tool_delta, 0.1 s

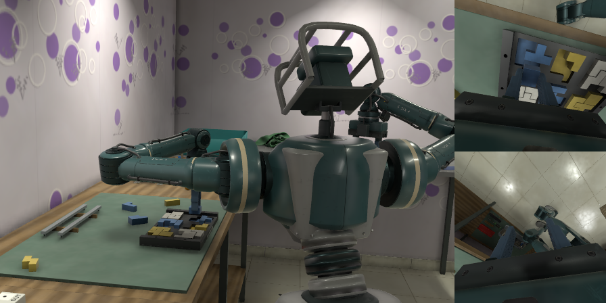R 450 278 1581, 0 100 -1, 77 0 -64, 57. L -83 428 1510, -1 100 0, -14 0 -99, 28. Base. Camera 499, 1 17 99, 100 -3 0

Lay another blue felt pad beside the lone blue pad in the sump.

R500500500 L499501506500500501496 B500500500
